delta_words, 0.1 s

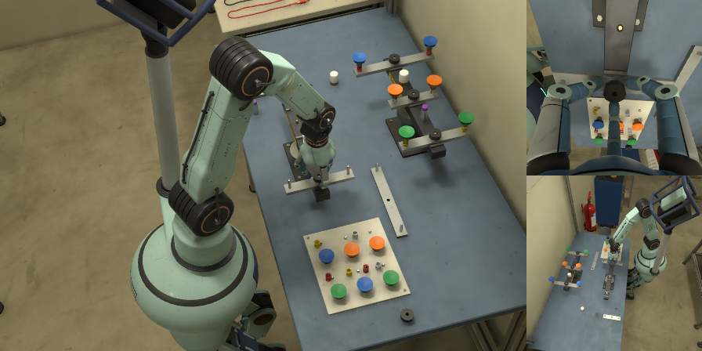R 15 1476 1171, 0 100 0, 98 0 -21, 40, tips 0 -28 146, 24 14 146, -24 14 146. Base. Camera 1597, -7 78 62, 100 9 0

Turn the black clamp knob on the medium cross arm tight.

R right 0 ccw 27 close 1i500500500m500501500 B500500500
